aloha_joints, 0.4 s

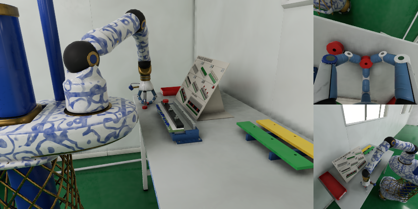R joints -49 63 22 76 -28 45 6, 319 495 2, 0 0 -100, 28 96 0, 25, tips 0 -21 131, 19 10 132, -17 11 132. Torso joints 576. Base. Camera 176 -765 406, 15 94 -30, 98 -17 -4
[-0.854, 1.106, 0.386, 1.332, -0.487, 0.794, 0.103, 0.18, 0.000, -0.021, 0.131, 0.019, 0.010, 0.132, -0.017, 0.011, 0.132, 0.576, 0.000, 0.000, 0.000]

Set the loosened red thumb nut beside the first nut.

[-0.856, 1.095, 0.379, 1.334, -0.473, 0.799, 0.138, 0.24, 0.000, -0.026, 0.131, 0.023, 0.013, 0.132, -0.022, 0.014, 0.132, 0.576, 0.000, 0.000, 0.000]
